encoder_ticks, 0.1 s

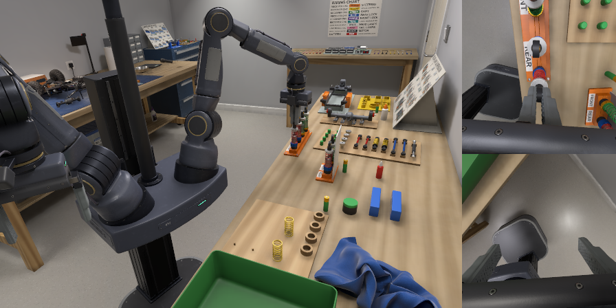R joints -26 -12 -34 100 -26 87 16, 310 -378 255, 0 1 -100, -39 -92 -1, 110. L joints 26 -1 -28 103 -14 62 50, 233 522 141, -1 -1 -100, 99 17 -1, 7. Torso joints 504. Base. Camera 854 -449 589, -64 62 -45, 72 69 -7
1748,1916,1656,3189,1752,3035,2229,110,2345,2037,1730,3225,1889,2756,2622,7,504,0,0,2048

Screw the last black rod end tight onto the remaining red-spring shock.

1748,1916,1657,3189,1752,3035,2229,110,2343,2036,1728,3227,1886,2755,2436,0,504,0,0,2048
